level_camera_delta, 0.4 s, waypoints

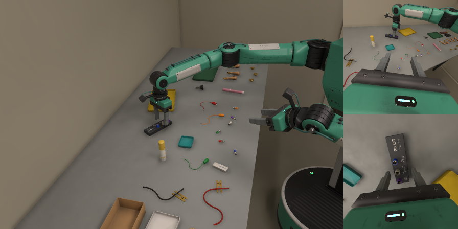R -104 792 1161, -4 100 -3, -66 0 75, 60. L 265 588 849, -62 37 69, 75 0 66, 59. Camera 832, -4 55 83, 100 7 0

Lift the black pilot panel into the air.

R499523500500501500500 L500500500
